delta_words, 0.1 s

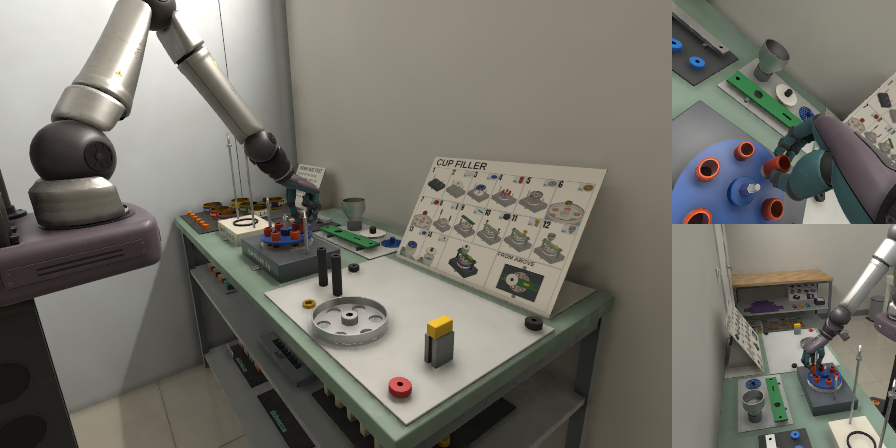R -103 262 984, 0 100 0, 81 0 59, 16, tips 15 31 125, 23 62 125, 6 62 125, -10 43 56, -22 42 51. Base. Camera 382, -1 28 96, 100 5 0

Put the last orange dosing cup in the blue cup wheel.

R right 1 down 1 near 2 close 15t500513496i499494498m500491496r500500500l501499501
